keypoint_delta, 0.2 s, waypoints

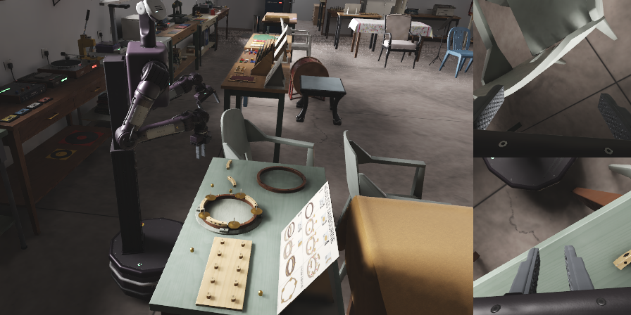R -149 865 1730, 0 100 0, 57 0 82, 28. L -130 779 2227, 42 88 23, -68 47 -56, 110. Base. Camera 973, 2 45 89, 100 -3 0

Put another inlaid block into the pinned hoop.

R501500499499501501499501501 L501500499499500501499500501 B501510498
